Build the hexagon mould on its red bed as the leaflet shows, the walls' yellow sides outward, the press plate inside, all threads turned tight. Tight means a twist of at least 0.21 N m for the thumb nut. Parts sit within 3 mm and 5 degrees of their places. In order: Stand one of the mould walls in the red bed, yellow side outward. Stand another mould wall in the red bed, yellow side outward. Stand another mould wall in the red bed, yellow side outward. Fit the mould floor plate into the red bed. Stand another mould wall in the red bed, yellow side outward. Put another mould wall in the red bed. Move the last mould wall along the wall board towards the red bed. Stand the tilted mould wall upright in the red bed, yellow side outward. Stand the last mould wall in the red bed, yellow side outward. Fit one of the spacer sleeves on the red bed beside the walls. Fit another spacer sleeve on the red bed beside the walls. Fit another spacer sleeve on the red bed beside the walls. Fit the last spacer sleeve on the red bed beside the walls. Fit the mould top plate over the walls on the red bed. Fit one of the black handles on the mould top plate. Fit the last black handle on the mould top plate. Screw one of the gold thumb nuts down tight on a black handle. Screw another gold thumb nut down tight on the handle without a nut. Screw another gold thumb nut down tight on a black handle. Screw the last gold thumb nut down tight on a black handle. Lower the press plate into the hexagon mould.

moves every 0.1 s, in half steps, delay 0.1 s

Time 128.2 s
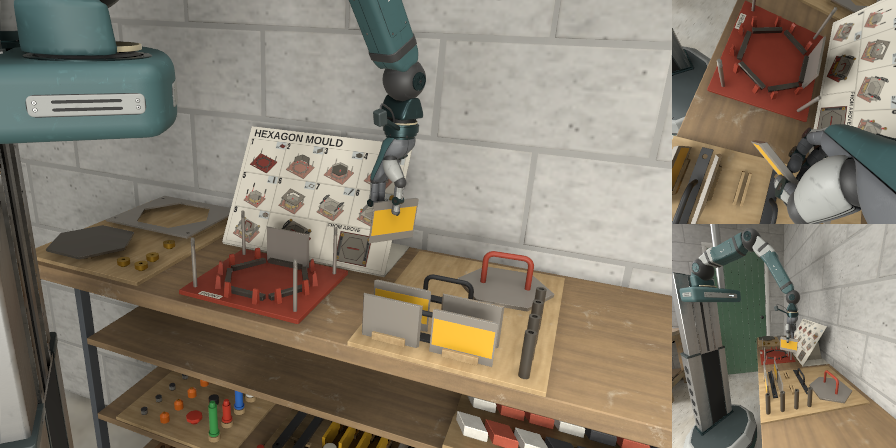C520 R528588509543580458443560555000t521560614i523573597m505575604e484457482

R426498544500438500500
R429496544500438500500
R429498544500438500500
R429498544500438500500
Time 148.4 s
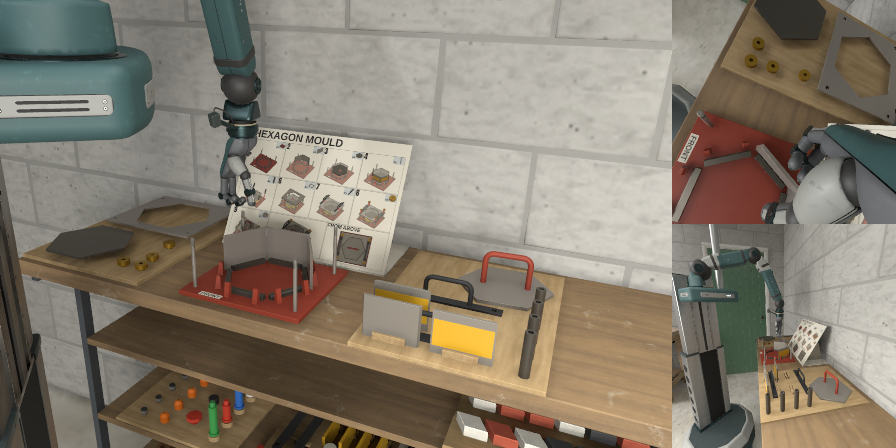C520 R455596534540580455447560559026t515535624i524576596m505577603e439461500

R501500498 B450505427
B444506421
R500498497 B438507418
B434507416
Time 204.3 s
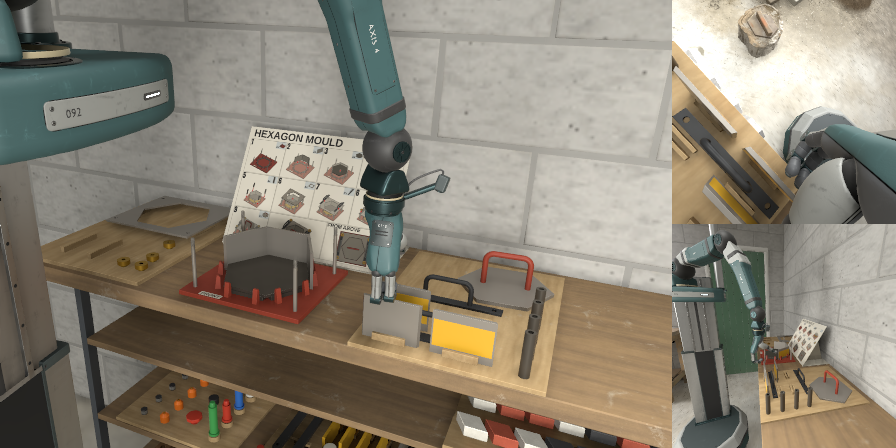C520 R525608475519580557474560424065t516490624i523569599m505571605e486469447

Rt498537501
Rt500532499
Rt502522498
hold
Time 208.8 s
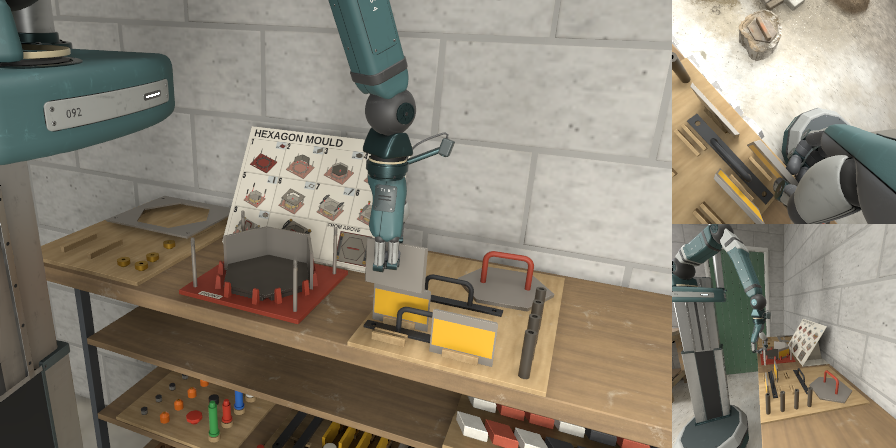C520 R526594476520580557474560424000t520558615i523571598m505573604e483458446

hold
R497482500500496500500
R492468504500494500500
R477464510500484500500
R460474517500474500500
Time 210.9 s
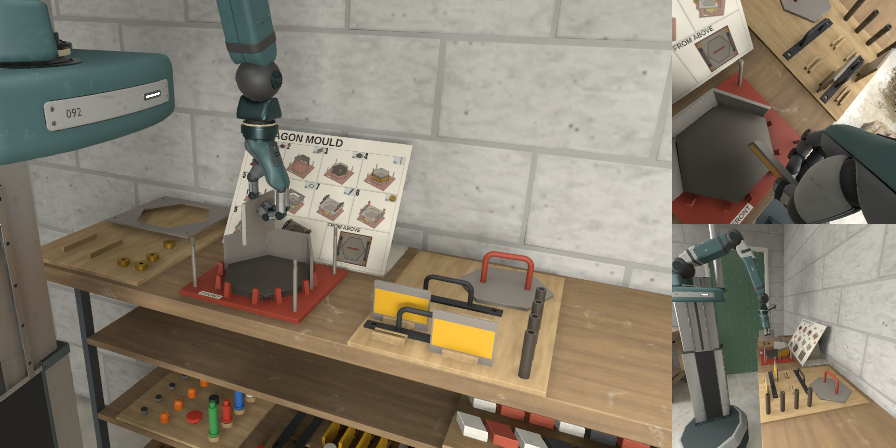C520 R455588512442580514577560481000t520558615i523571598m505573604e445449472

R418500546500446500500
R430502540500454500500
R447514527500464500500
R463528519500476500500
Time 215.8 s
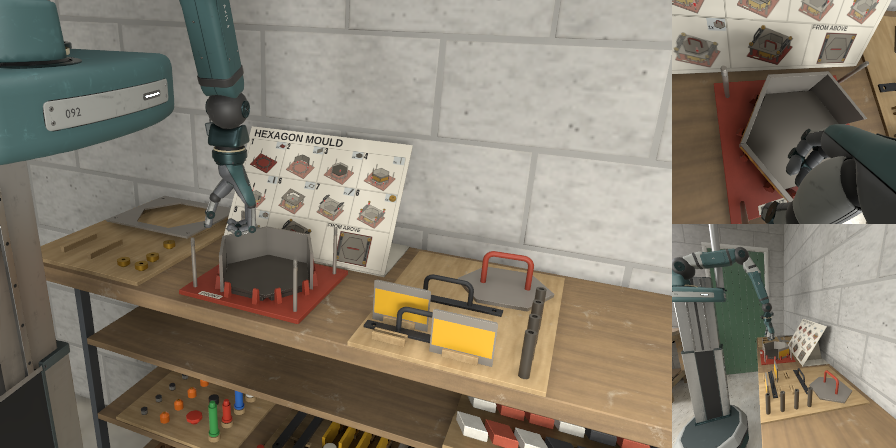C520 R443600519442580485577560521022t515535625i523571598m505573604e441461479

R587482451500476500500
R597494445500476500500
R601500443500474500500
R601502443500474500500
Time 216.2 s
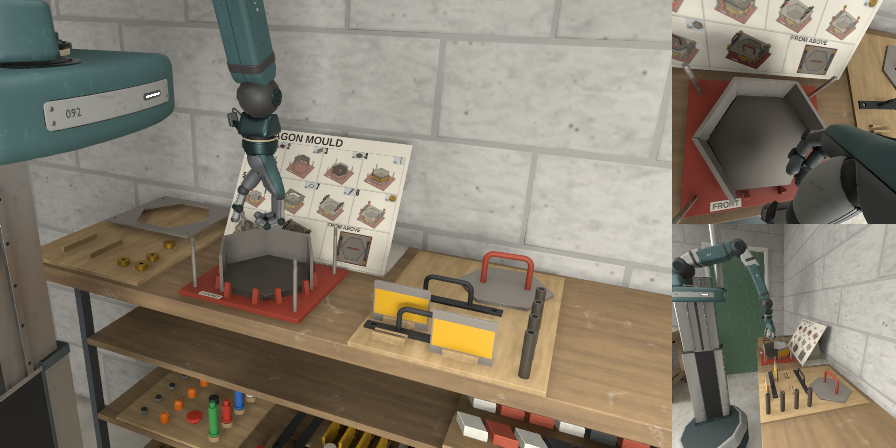C520 R461596509445580475573560533022t515535625i523571598m505573604e454458472

R601500443500474500500
R599500442500474500500
R601500443500474500500
R599500442500474500500
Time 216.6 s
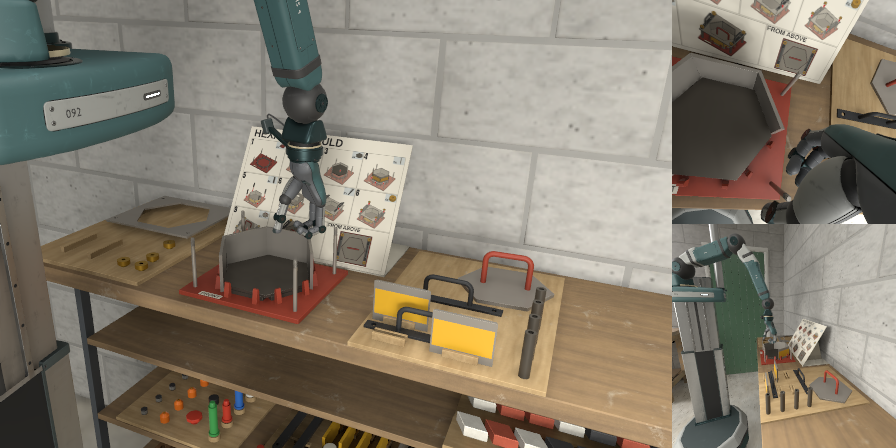C520 R482596497451580466566560546022t515535625i523571598m505573604e467460464

R601498443500474500500
R599500442500474500500
R599500442500474500500
R599500442500474500500
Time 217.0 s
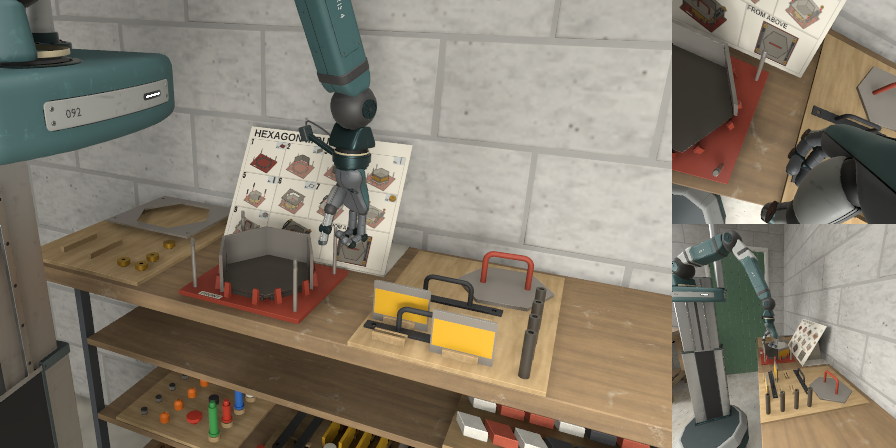C520 R503596485458580457556560557022t515535625i523571598m505573604e478463456

R599500442500474500500
R599500442500474500500
R599500442500474500500
R599500442500474500500
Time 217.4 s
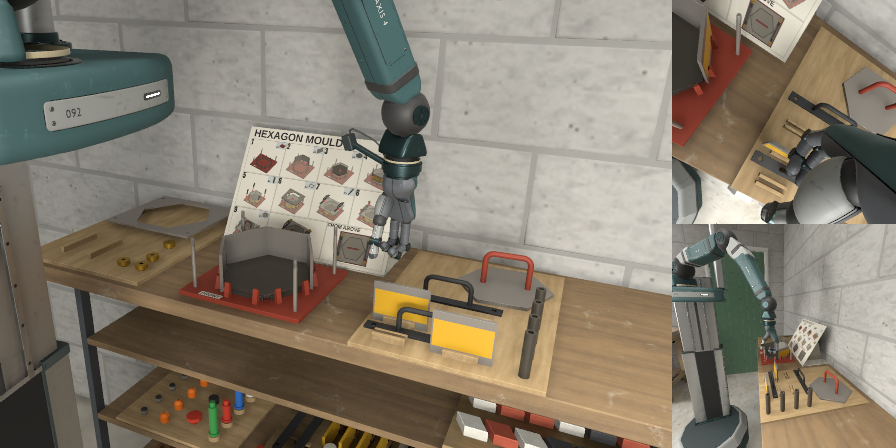C520 R524596472466580450544560566022t515535625i523571598m505573604e487469446

R599500442500474500500
R597502445501474498500
R583510453501478498500
R565522461500482500500
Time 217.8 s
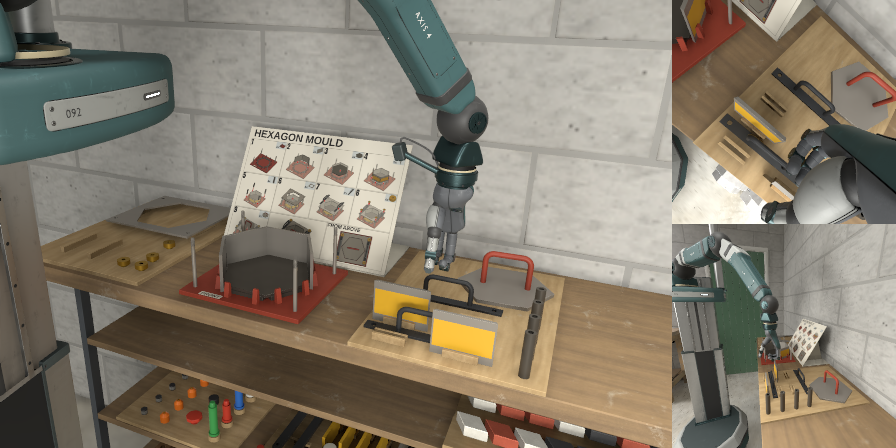C520 R544597461476580445532560573022t515535625i523571598m505573604e493479438

R546534472500488500500
R530542483501492498500
R514542491501496498500
R505536496
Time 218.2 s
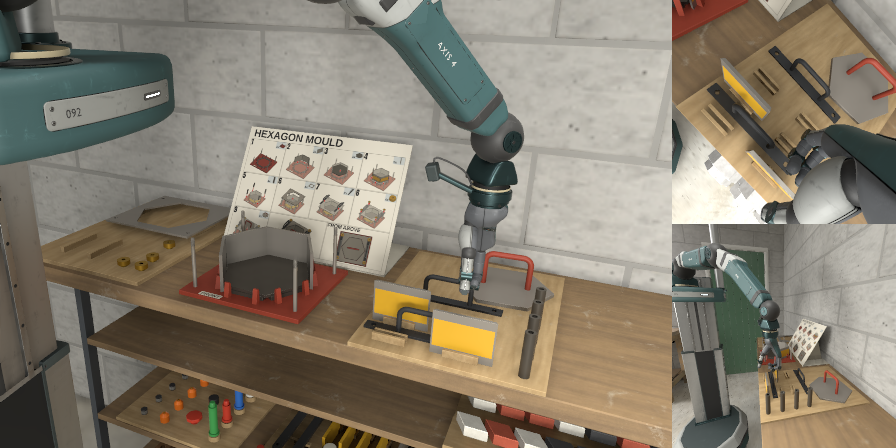C520 R553604455480580443526560575022t515535625i523571598m505573604e495491435

R501522498
R500508500
hold
hold
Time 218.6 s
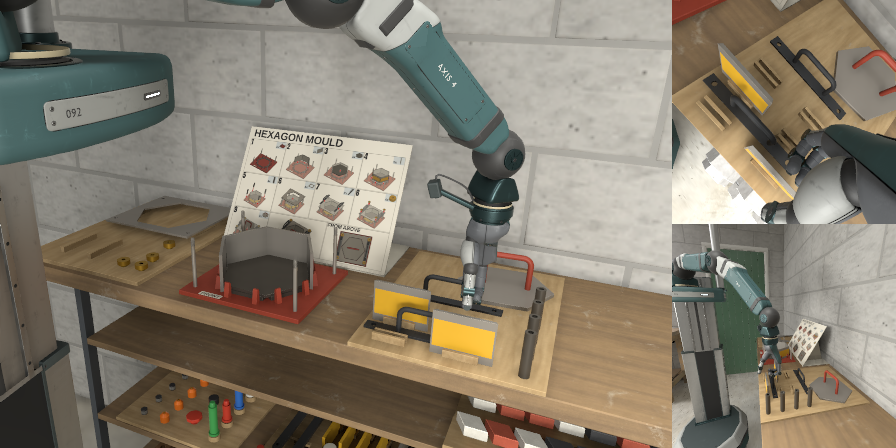C520 R553608455481580443526560576022t515535625i523571598m505573604e495494435

R500510500
R502522501
R500536500
R502540501
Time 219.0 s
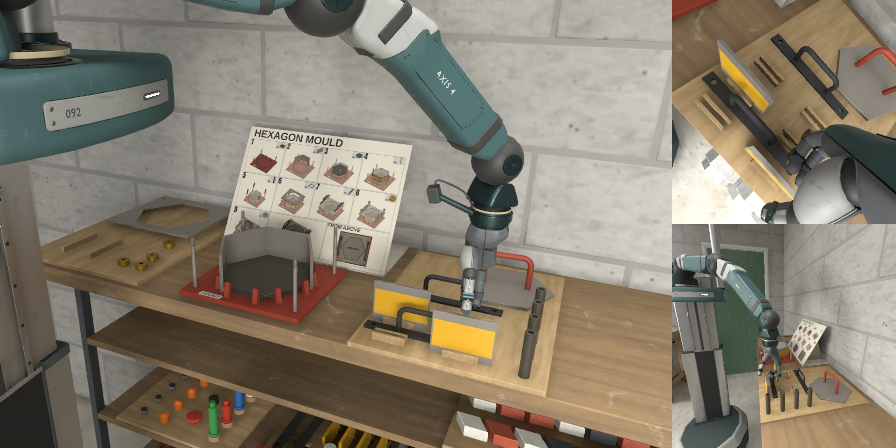C520 R554612455481580443526560576022t515535625i523571598m505573604e495499435

R498542499
R500536497
R499528494
R499520494
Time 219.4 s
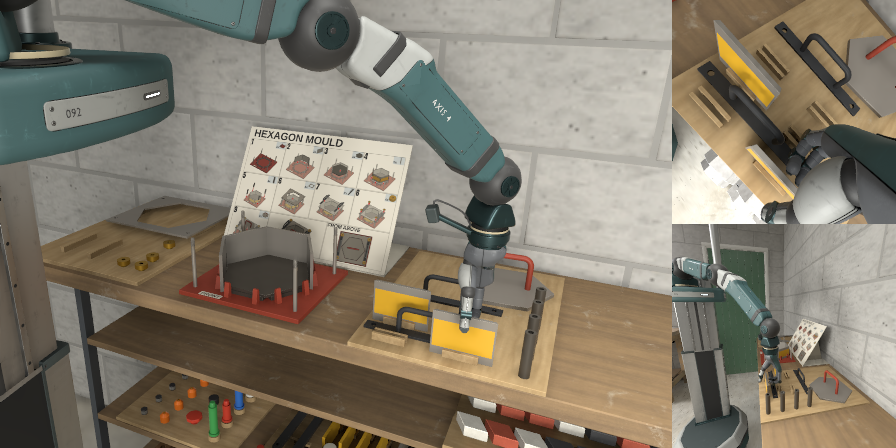C520 R553619455480580443526560576022t515535625i523571598m505573604e493508434

hold
hold
hold
hold
Rt502518494
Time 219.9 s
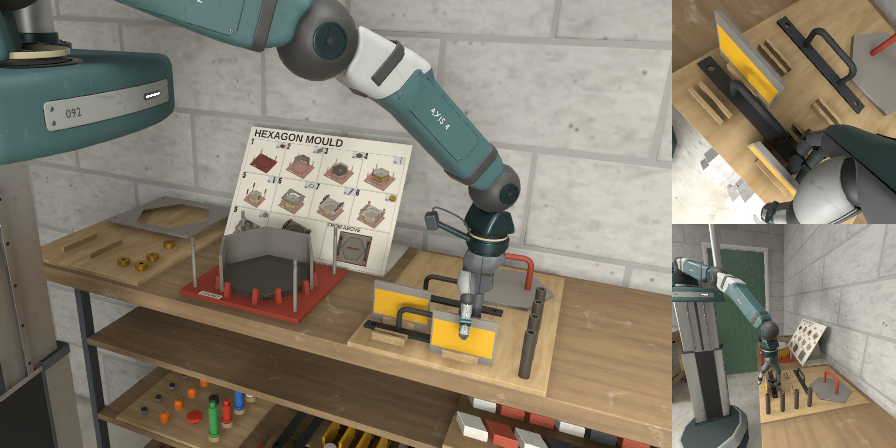C520 R553620454481580443526560576022t515535625i523571598m505573604e493509434

Rt503518493
Rt503518492
Rt504517490
Rt504516489
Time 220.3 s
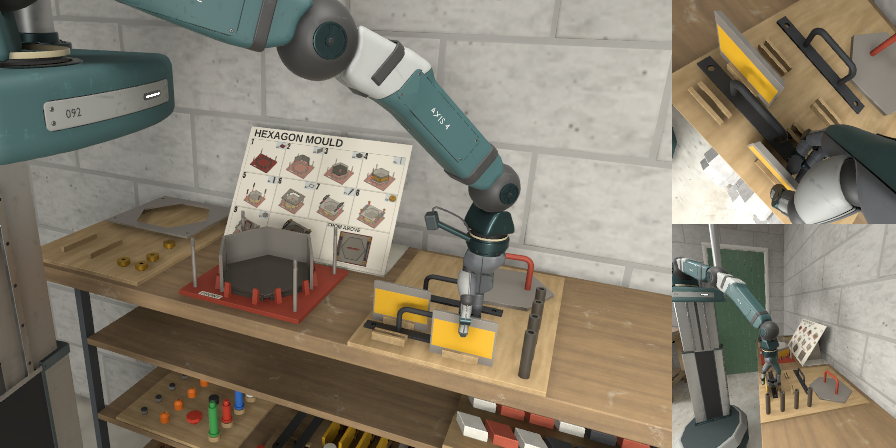C520 R553620454481580443526560576000t519557616i523571598m505573604e493509434

Rt503515489
Rt503515488
hold
Ri500498500
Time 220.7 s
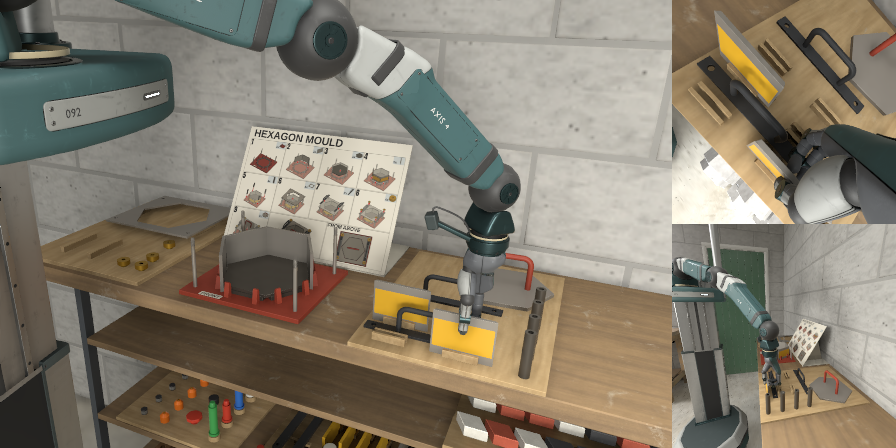C520 R553620454481580443526560576000t520560614i523573598m505575604e493509434

hold
hold
R498488499
R498474499
R502458501
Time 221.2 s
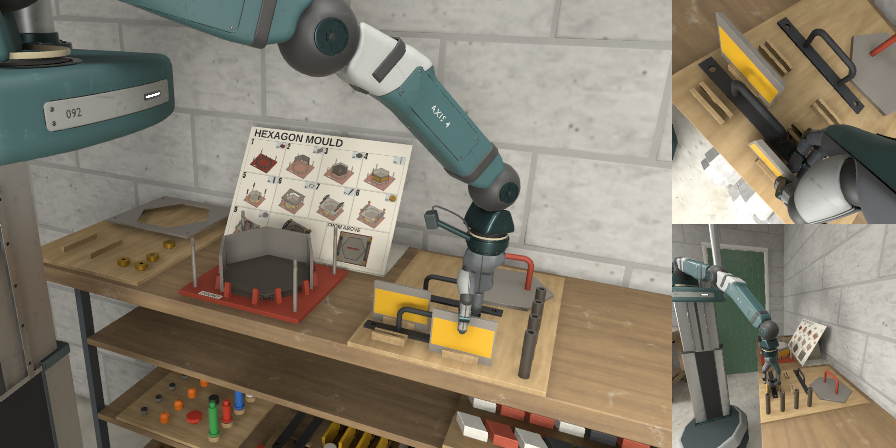C520 R553618454481580443526560576000t520560614i523573598m505575604e494506434

R500446503
R502430501
R500420500
R500422500
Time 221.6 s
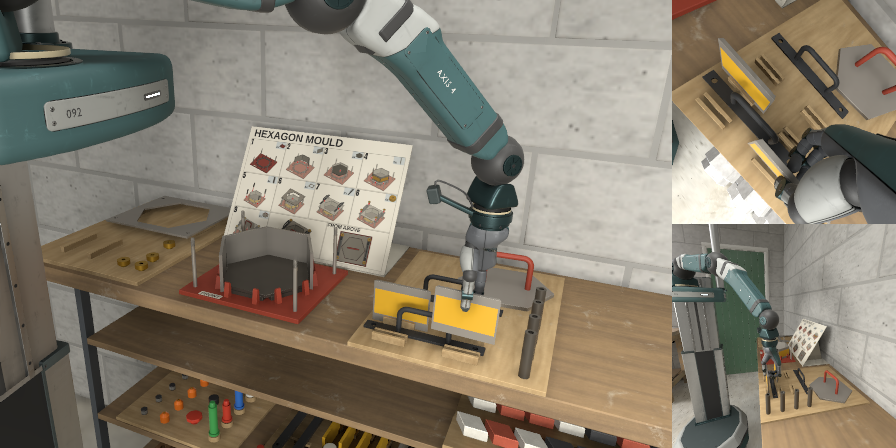C520 R553606454481580443526560576000t520560614i523573598m505575604e495491435

R498430499
R500446500
R500462500
hold
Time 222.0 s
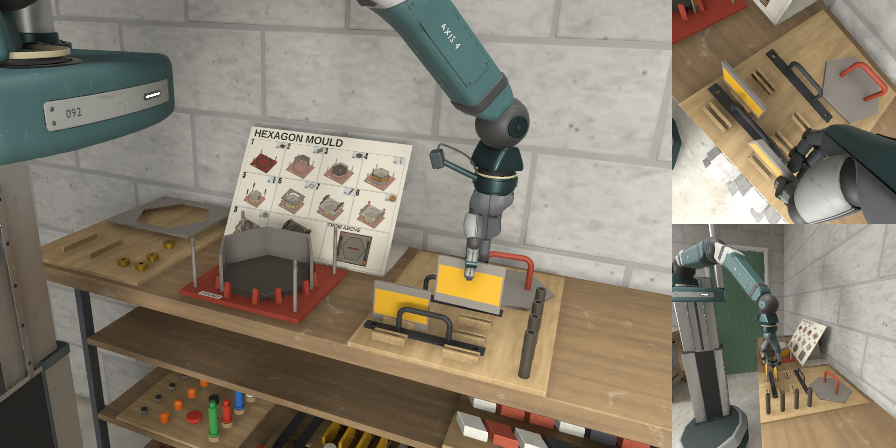C520 R553594454481580443526560576000t520560614i523573598m505575604e495481435

R500492500
hold
hold
R496484502500498500500
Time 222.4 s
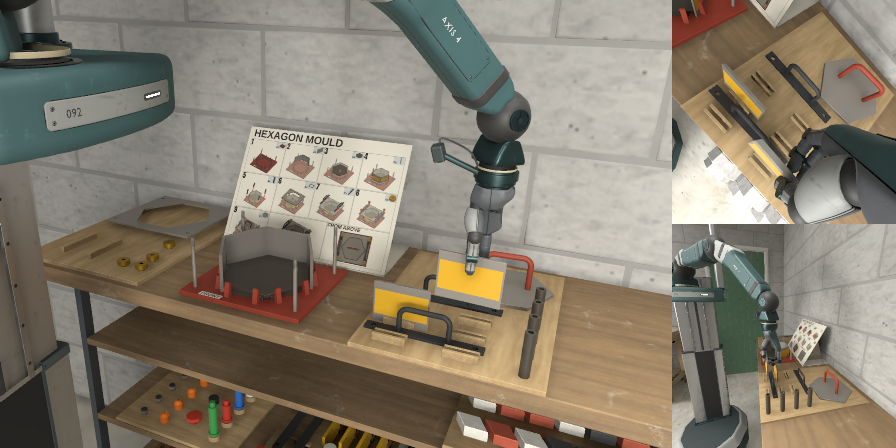C520 R553594454481580443526560576000t520560614i523573598m505575604e495480435

R490472507500496500500
R476466519500490500500
R455472529500482500500
R439480541500474500500
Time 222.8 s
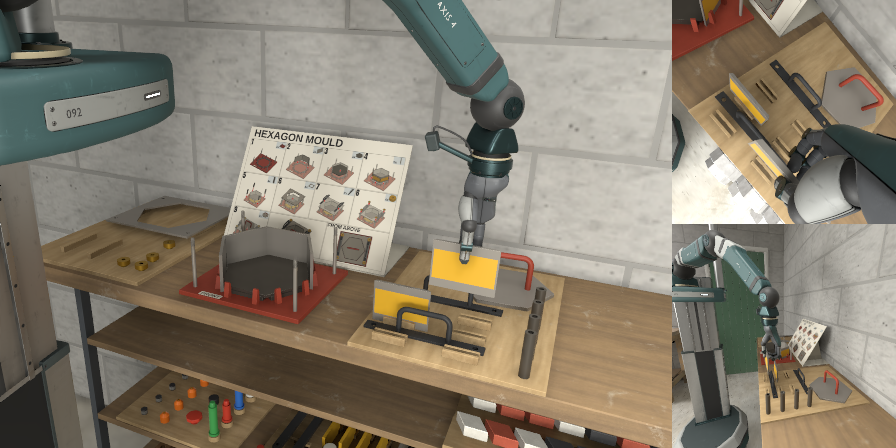C520 R549589458485580442520560577000t520560614i523573598m505575604e492473437

R423490552500468500500
R414498558500464500500
R410498560500462500500
R410498560500462500500
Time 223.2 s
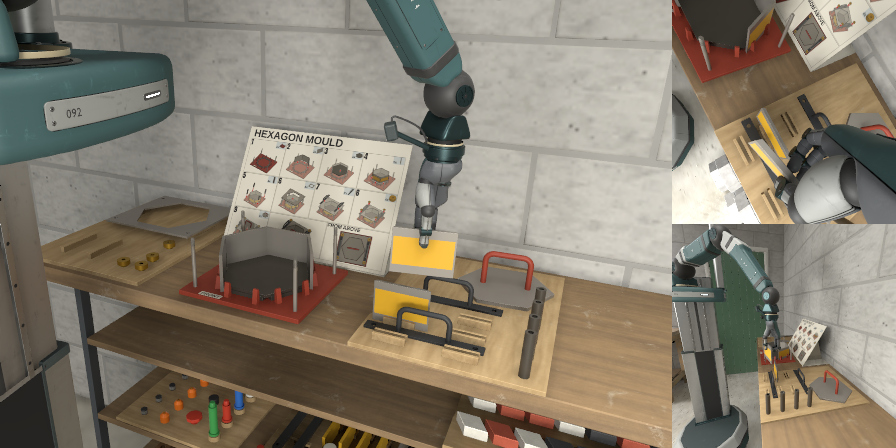C520 R533588469500580440501560580000t520560614i523573598m505575604e485464446

R411496561500462500500
R410498560500462500500
R410498560500462500500
R411498558500462500500
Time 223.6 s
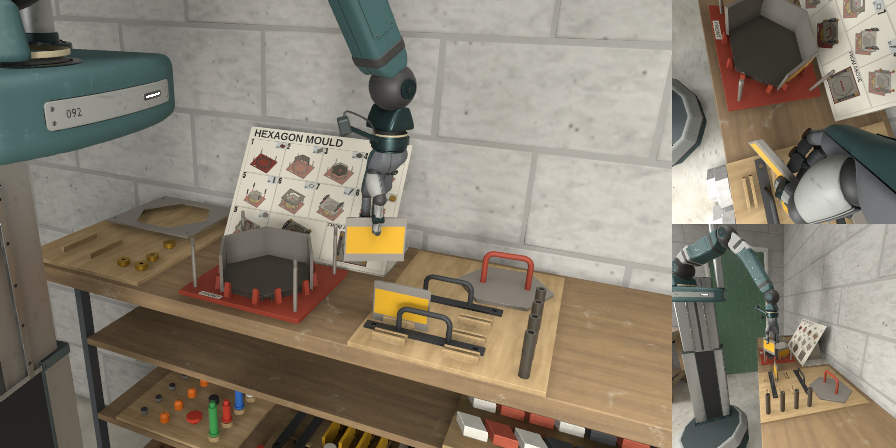C520 R515588481516580442479560577000t520560614i523573598m505575604e476458455

R411498558500462500500
R411498558500462500500
R411498558500464500500
R417500553500466500500
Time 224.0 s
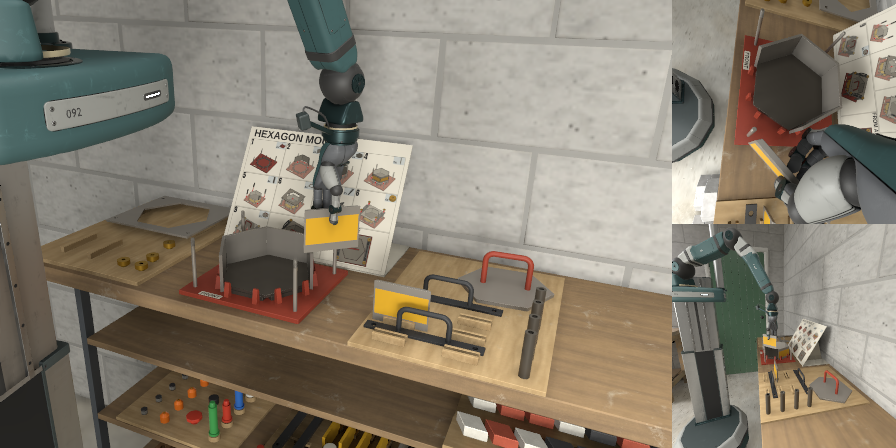C520 R498588494531580448459560569000t520560614i523573598m505575604e465455464

R427504547500468500500
R442516537500474500500
R459528524500482500500
R478532513
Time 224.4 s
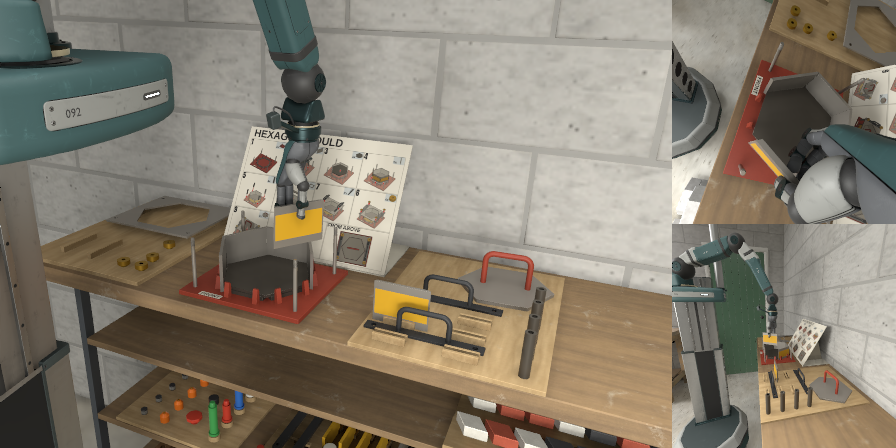C520 R486591502540580455447560560000t520560614i523573598m505575604e458457470

R491528506
R499516502500500500500
hold
hold
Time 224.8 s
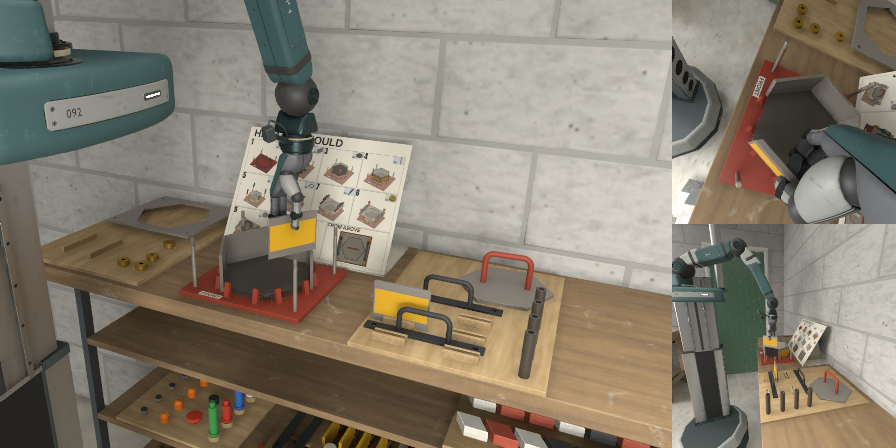C520 R485595503540580455446560559000t520560614i523573598m505575604e458461472

R498498499
R498500499
R501512498
R501526498
R501542498
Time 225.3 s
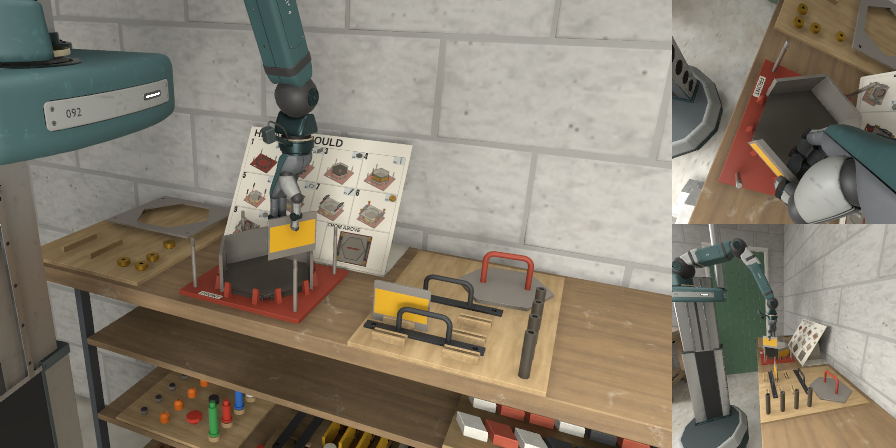C520 R485597503540580455446560559000t520560614i523573598m505575604e458463472

R499552502
R495550506
R492542511
R492534511
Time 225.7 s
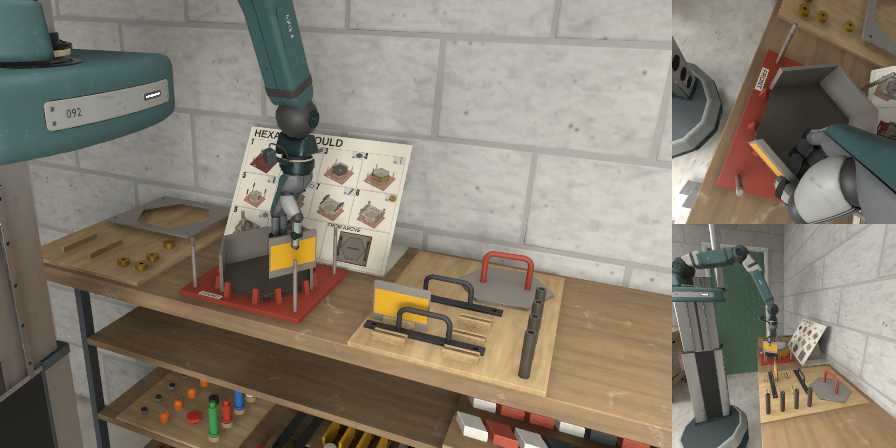C520 R484607504540580455446560559000t520560614i523573598m505575604e459473475

R492532507
R495532504
R499530502
R500526500
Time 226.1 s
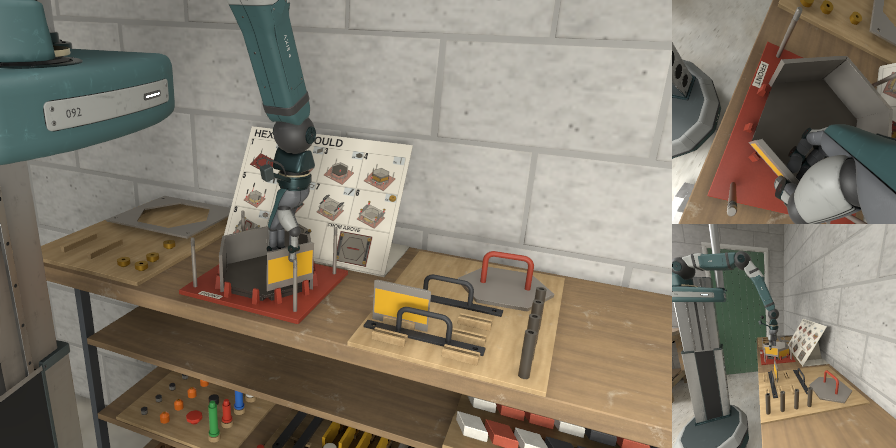C520 R483615505540580455446560559000t520560614i523573598m505575604e458479476

R498520499
R498522499
R498522499
R498516499
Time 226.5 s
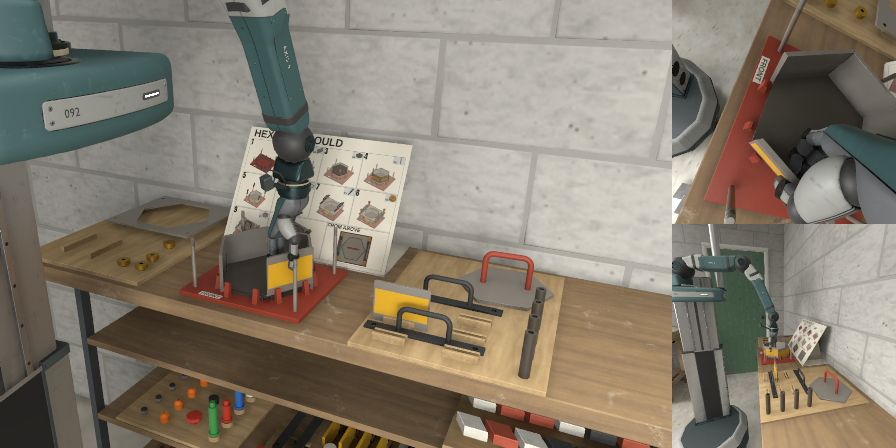C520 R483618505540580456447560559000t521560614i523572596m505575603e459482476

hold
hold
R500506497
Rt497490506i500499500m500499500
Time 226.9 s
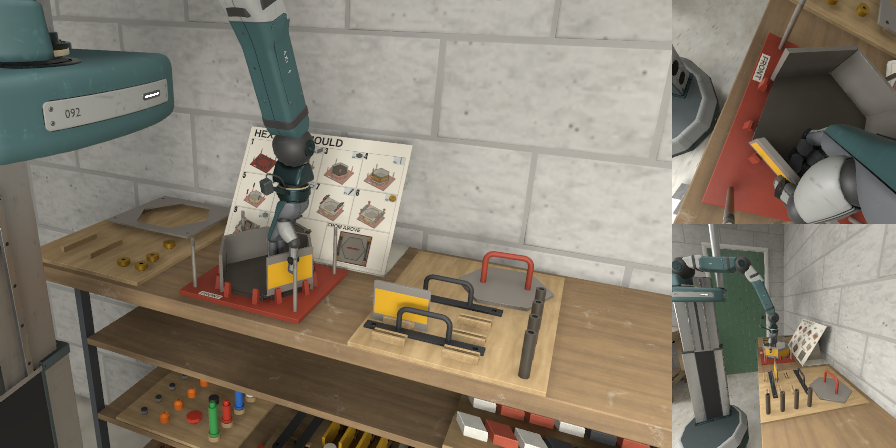C520 R483619505541580456447560559000t521560614i523572596m505574603e458483476

Rt496484508
Rt496483508
R500502497t497486505i500501500m500501500
R500500497t499493501
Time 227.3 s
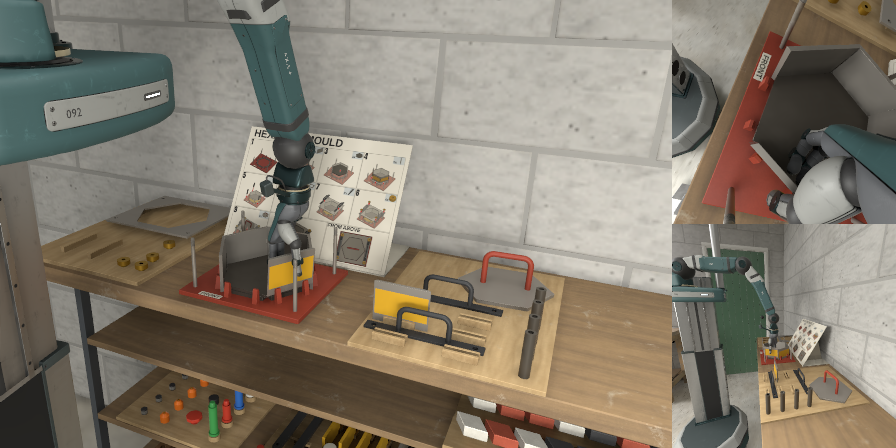C520 R483620505540580455446560559015t517543622i523571596m505574603e459484476

Rt500499500
Rt501502499
hold
Rt501503499
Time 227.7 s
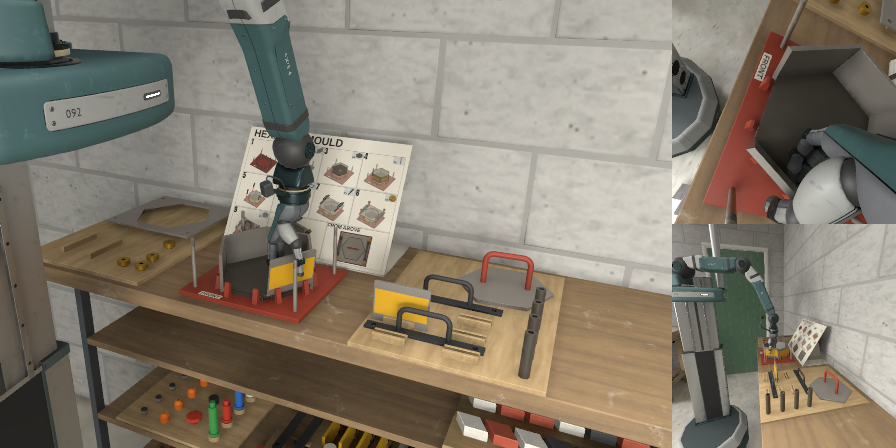C520 R483620505540580455446560559017t517542622i523572597m505575603e459483476

Rt501502499
Rt500500499
hold
Rt499498499
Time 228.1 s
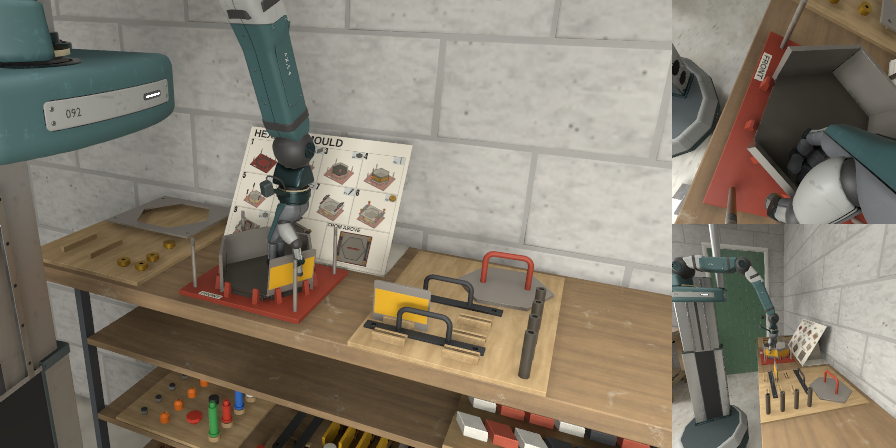C520 R483620505540580455446560559016t518542621i523572597m505575603e459483476

Rt500501499
R500488500t500502500
R500472500
R500450500
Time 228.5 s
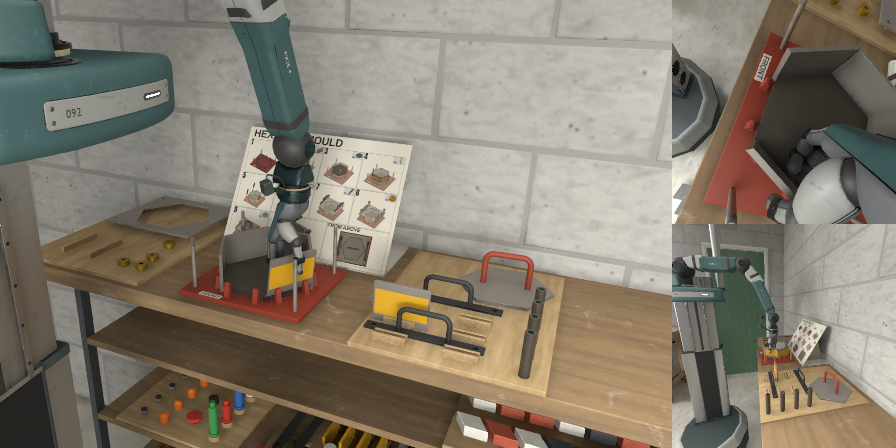C520 R483617505540580455446560559015t517543620i523572597m505575603e459481476

R501434498
R508424496500504500500
R519422492500512500500t500499500
R534434485499520502500t499496502
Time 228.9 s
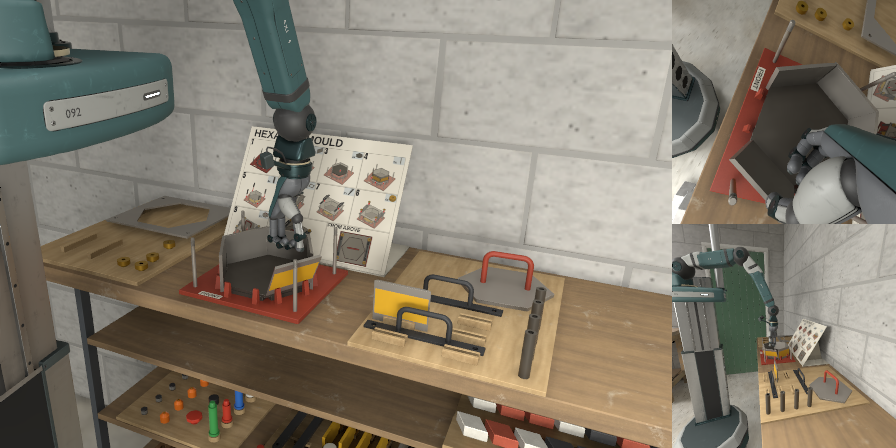C520 R485603504539580455449560561015t517544621i523572597m505575603e458468474

R549452479499530502500t498494503
R558474473499536502500t498494503
R563490473500538500500t499496502
R565498471500540500500
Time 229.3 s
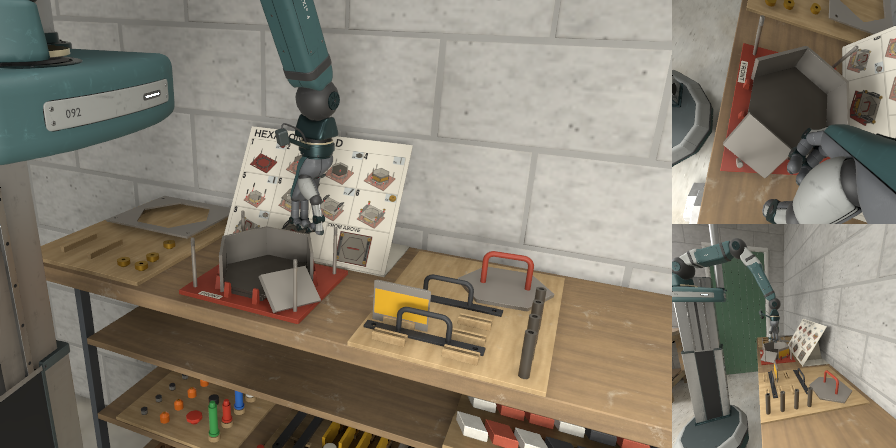C520 R495596499527580446464560571021t516537624i523572597m505575603e465464468

R565500471500540500500t500499500
R563500470500540500500
R564500468500538500500
R564500468500540500500
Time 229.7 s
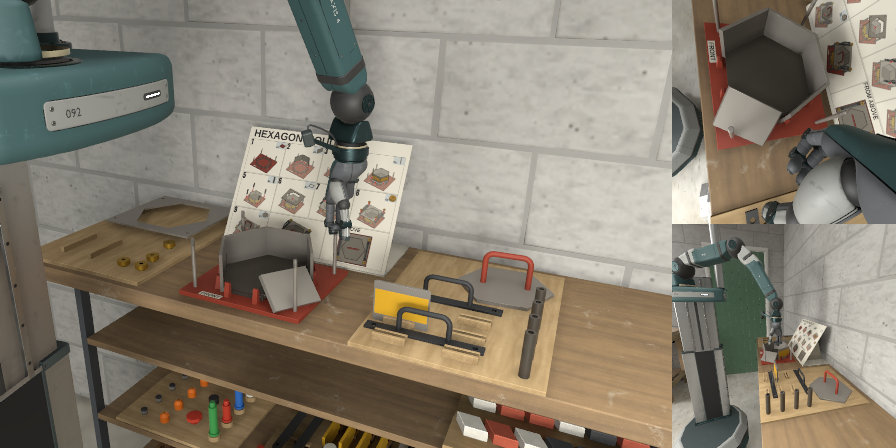C520 R508596493511580441485560578022t515536624i523572597m505575603e473467463

R566500470500540500500
R563500470500540500500
R563500470501538498500
R563508470501536498500
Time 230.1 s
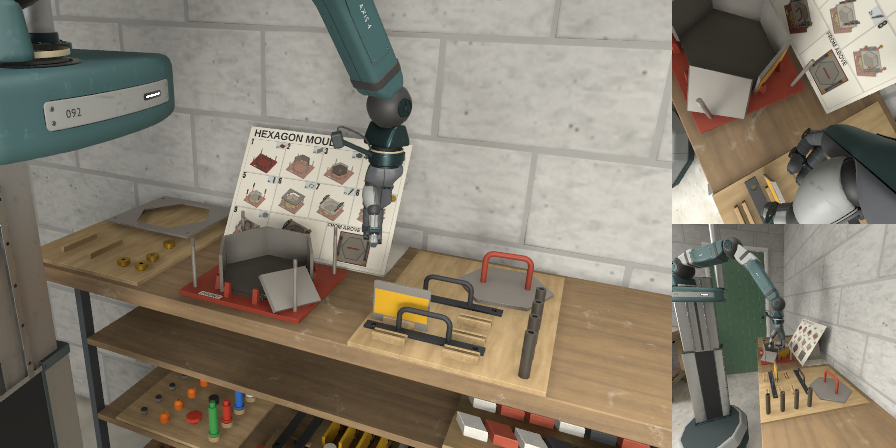C520 R520596487494580440508560579022t515536624i523572597m505575603e480471456

R557518471500536500500
R545532477500530500500
R532542484500520500500
R517544490501510498500
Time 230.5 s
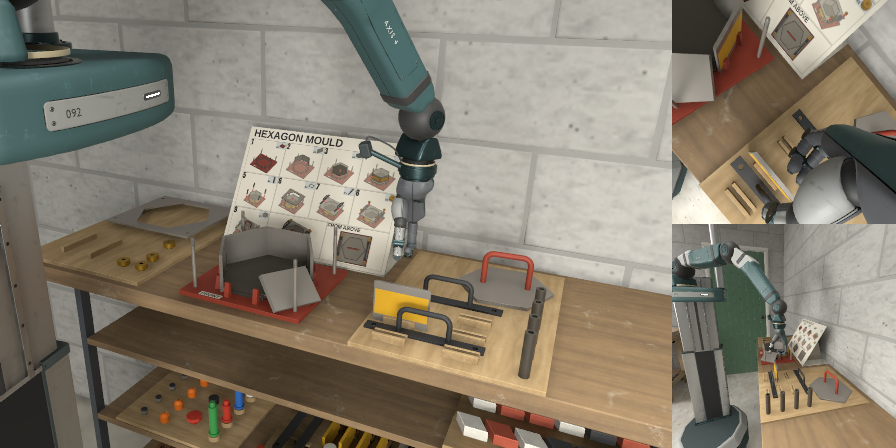C520 R529602482481580442524561576022t515536624i523572597m505575603e485480452

R508538496
R501526498
hold
hold
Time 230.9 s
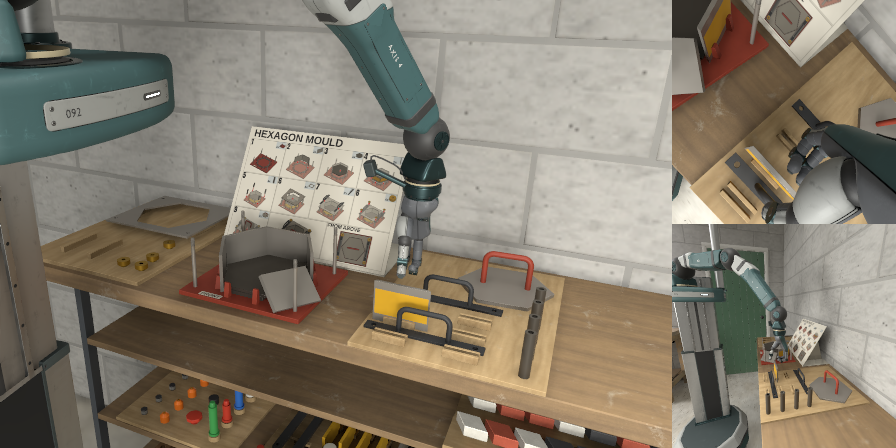C520 R530608481481580443526560576022t515536624i523572597m505575603e486486452

hold
R502510501
R503522500
R501534498
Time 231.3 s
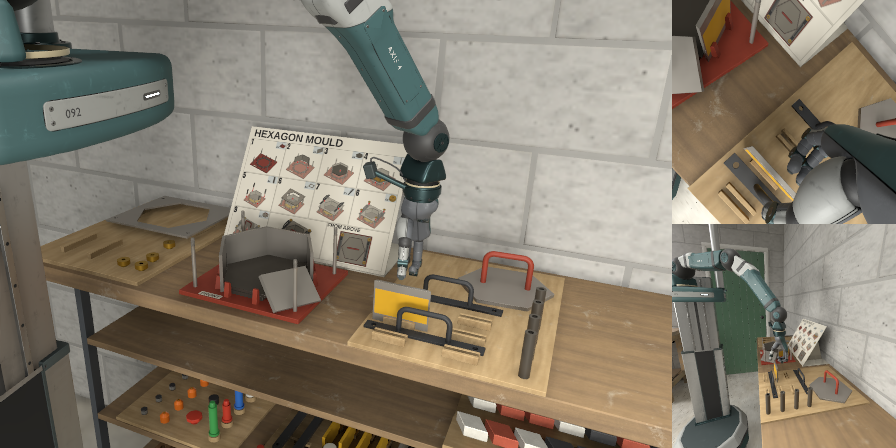C520 R531610481481580443526560576022t515536624i523572597m505575603e486488452

R501538498
R500540500
R500536500500500500500
R500528497
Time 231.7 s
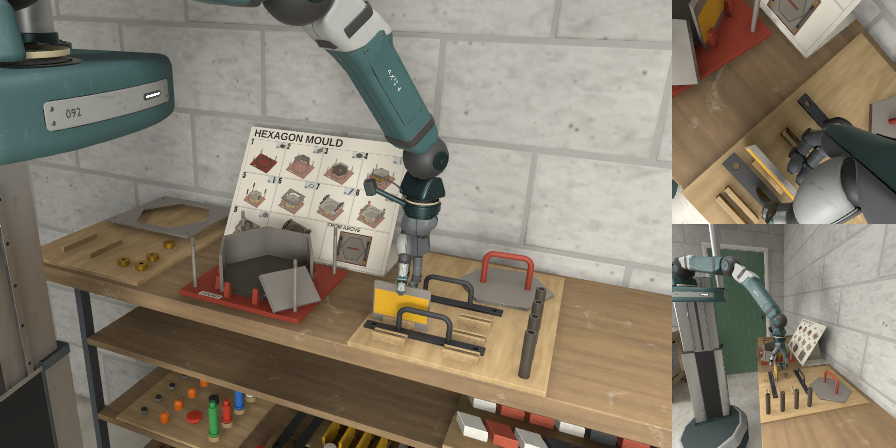C520 R531618481481580443526560576022t515536624i523572597m505575603e486496452

R498518493
hold
R498502499
hold
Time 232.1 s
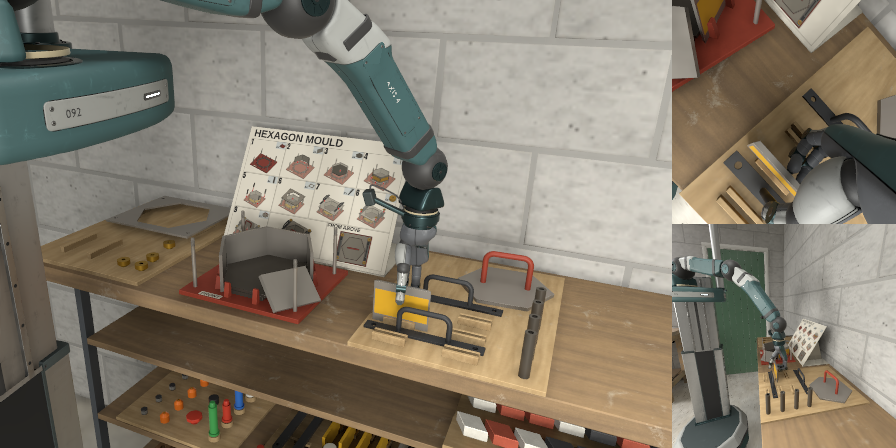C520 R530620481481580443526560576022t515536624i523572597m505575603e486498451

hold
Rt500507499
Rt503518493
Rt503518493
Rt504517491
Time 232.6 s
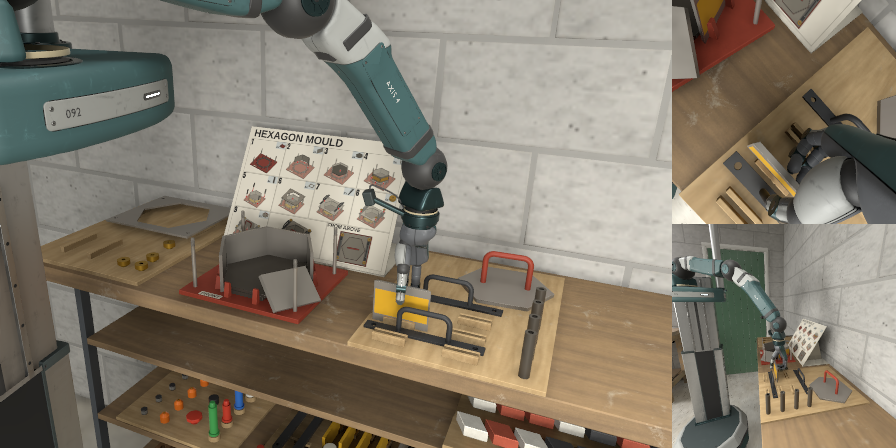C520 R530620481481580443526560576008t518550619i523572597m505575603e486498451

Rt503516490
Rt503515490
Rt503514489
Rt503514488i500499500
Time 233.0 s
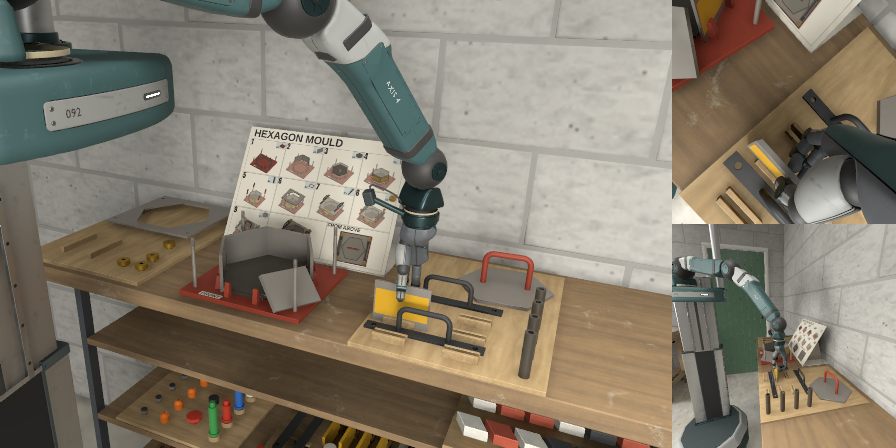C520 R530620481481580443526560576000t520560613i523573596m505576603e486498451

hold
Rm500498500
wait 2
R500488500
R500474500
R502460501
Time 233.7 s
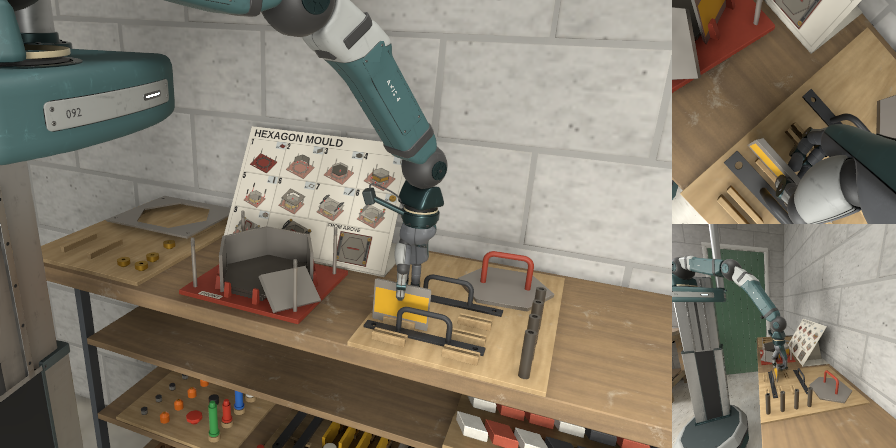C520 R530618480481580443526560576000t520561613i523574596m505576603e486496452

R502446501
R500432500
R500422500
R500422500
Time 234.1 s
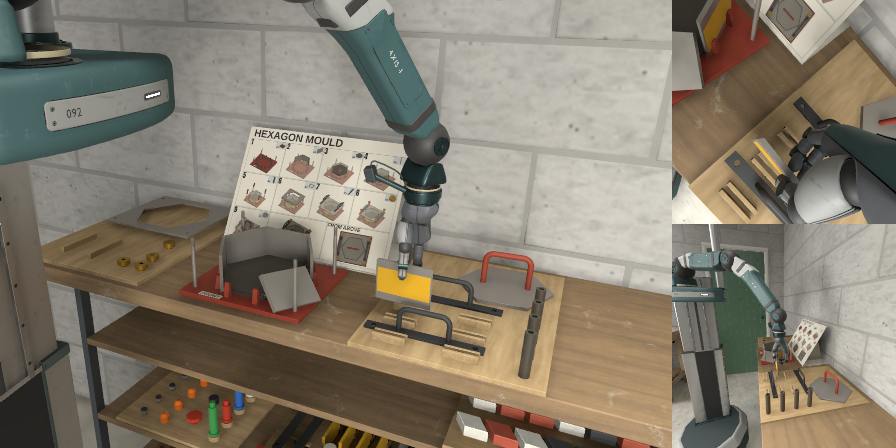C520 R531606481481580443526560576000t520561613i523573596m505576603e486483452

R500430500
R500448500
R500464500
R498480499
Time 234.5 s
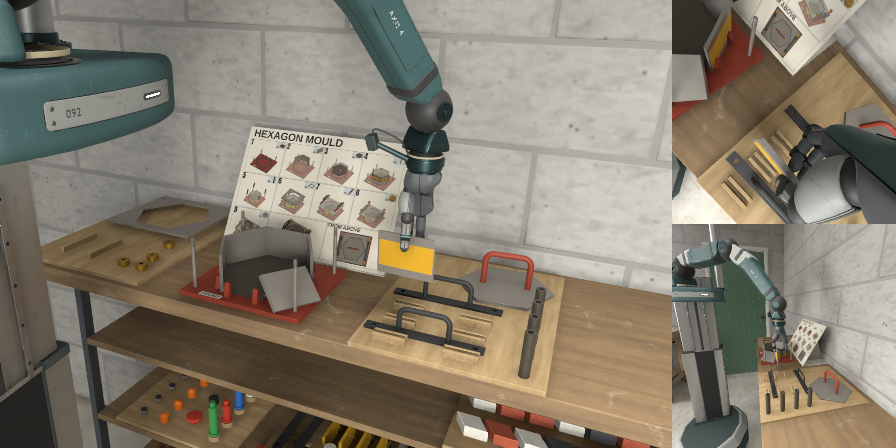C520 R531595481481580443526560576000t520561612i523573596m505576603e485474451

hold
hold
hold
R496484502
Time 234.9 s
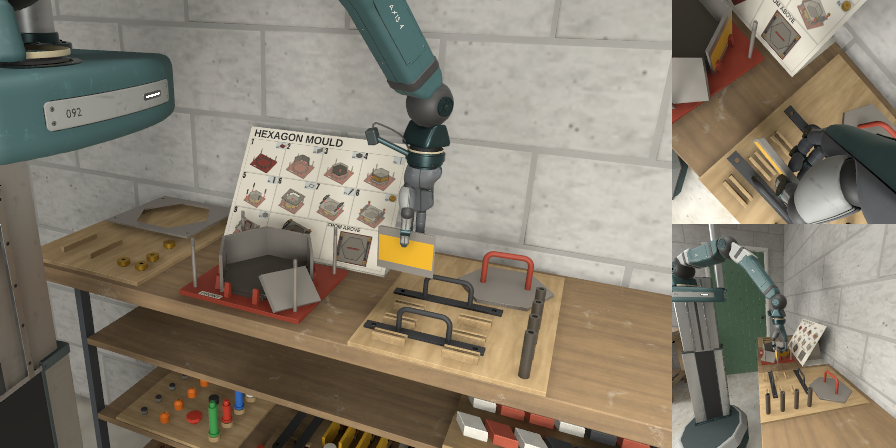C520 R530594481481580443526560576000t520561612i523573596m505576603e485473451

R488470503
R467464507
R442472511
R417482517500498500500
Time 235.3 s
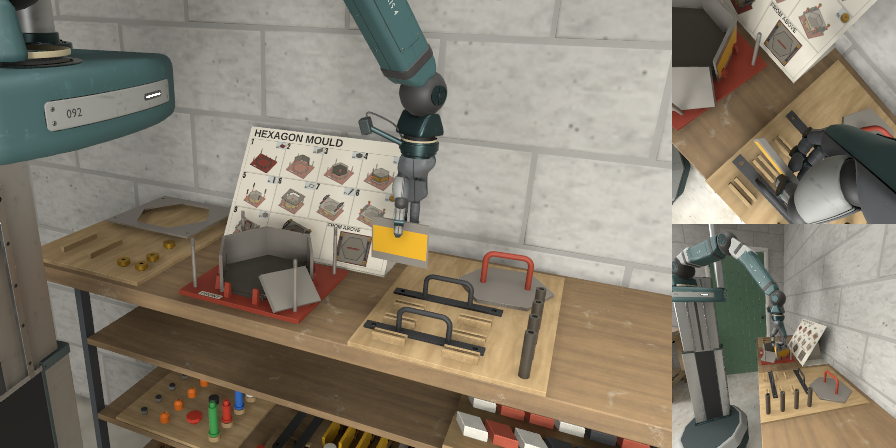C520 R524588482481580443526560576000t520561612i523573596m505576603e482465452

R399492521
R392496523500498500500
R390498522
R390498522500498500500
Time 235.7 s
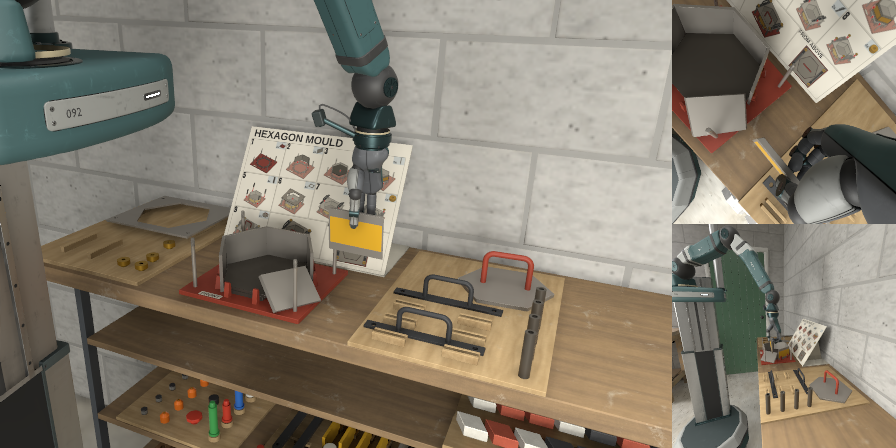C520 R503588487482580443524560576000t520561612i523573596m505576603e472456458

R390498522
R389498524500498500500
R389498524
R390498522500498500500
